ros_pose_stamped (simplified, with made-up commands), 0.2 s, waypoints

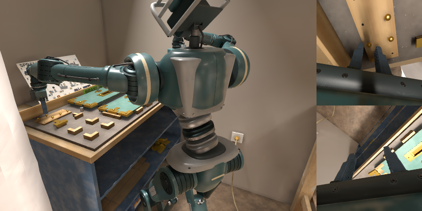R 359 -139 228, 0 0 -100, 0 100 0, 60. L 505 572 60, -1 1 -100, -99 -11 1, 24. Base. Camera -559 440 461, 83 -41 -39, -44 -90 -1
right_pose: {position: {x: 0.3592, y: -0.1386, z: 0.2278}, orientation: {x: 0.001, y: -1.000, z: 0.002, w: 0.001}}
right_gripper: {position: 0.0603}
left_pose: {position: {x: 0.5051, y: 0.5722, z: 0.0604}, orientation: {x: -0.744, y: 0.668, z: 0.008, w: 0.002}}
left_gripper: {position: 0.0240}
base: {forward: 0.0000, left: 0.0000, turn_left: 0.000}

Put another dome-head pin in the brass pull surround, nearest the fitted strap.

right_pose: {position: {x: 0.3590, y: -0.1388, z: 0.2275}, orientation: {x: 0.001, y: -1.000, z: 0.002, w: 0.001}}
left_pose: {position: {x: 0.5049, y: 0.5722, z: 0.0473}, orientation: {x: -0.744, y: 0.668, z: 0.007, w: 0.002}}
base: {forward: 0.0002, left: -0.0001, turn_left: 0.000}
